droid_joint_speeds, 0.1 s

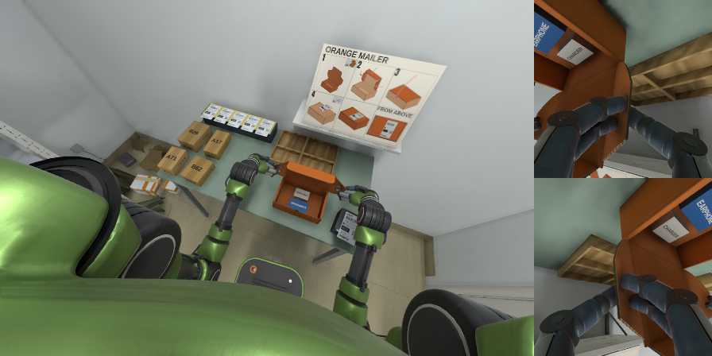R joints 6 -16 126 -3 -52 -117, 520 -199 995, 57 47 -68, -63 77 0, 0, tips 0 -7 143, 12 5 146, -12 12 145. L joints -6 -9 120 -3 -52 -117, 551 102 995, 46 -58 -67, 79 62 0, 0, tips 0 8 143, 12 -4 145, -12 -11 145. Torso joints 690. Base. Camera 97 18 1680, 49 14 -86, 27 -96 0

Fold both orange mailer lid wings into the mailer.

[-0.70, -0.14, 0.10, -1.31, -0.49, 1.47, 1.00, 0.000, 0.000, 0.000, 0.000, 0.000, 0.000, 0.000, 0.000, 0.000, -0.57, -0.16, 0.12, -1.18, -0.38, 1.35, 1.00, 0.000, 0.000, 0.000, 0.000, 0.000, 0.000, 0.000, 0.000, 0.000, 0.000, 0.000, 0.000, 0.00]
